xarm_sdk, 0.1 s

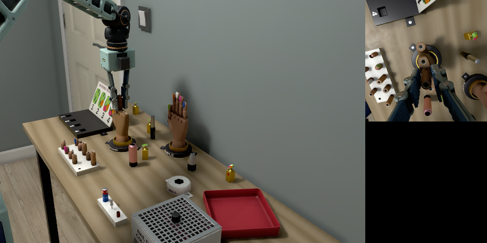R 523 412 158, 1 1 -100, 100 4 1, 22. Base. Camera 65 -604 575, 53 75 -40, 82 -57 3
arm.set_servo_cartesian([523.3, 412.0, 157.8, 179.6, -0.6, 92.0])
arm.set_gripper_position(135)
base.move(0.0, 0.0, 0.0)

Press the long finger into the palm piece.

arm.set_gripper_position(192)
